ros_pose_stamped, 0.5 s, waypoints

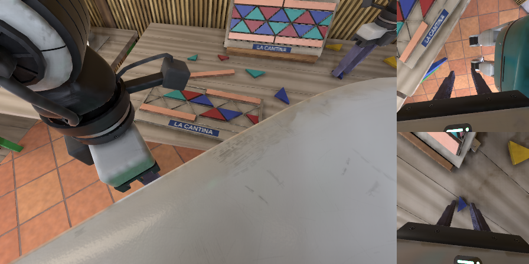R 281 -792 871, -1 0 -100, -24 -97 0, 44. L 262 -1 970, 0 0 -100, -100 -5 0, 51. Base. Camera 128 -35 1268, 44 -27 -86, -52 -86 0
right_pose: {position: {x: 0.2805, y: -0.7925, z: 0.8707}, orientation: {x: -0.993, y: 0.120, z: 0.003, w: 0.000}}
right_gripper: {position: 0.0441}
left_pose: {position: {x: 0.2618, y: -0.0008, z: 0.9696}, orientation: {x: 0.723, y: -0.691, z: -0.001, w: 0.001}}
left_gripper: {position: 0.0506}
base: {forward: 0.0000, left: 0.0000, turn_left: 0.000}

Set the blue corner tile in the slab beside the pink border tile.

right_pose: {position: {x: 0.2807, y: -0.7921, z: 0.8696}, orientation: {x: -0.993, y: 0.120, z: 0.003, w: 0.000}}
right_gripper: {position: 0.0167}
left_pose: {position: {x: 0.2618, y: -0.0006, z: 0.9697}, orientation: {x: 0.723, y: -0.691, z: -0.001, w: 0.001}}
base: {forward: 0.0001, left: -0.0001, turn_left: 0.000}
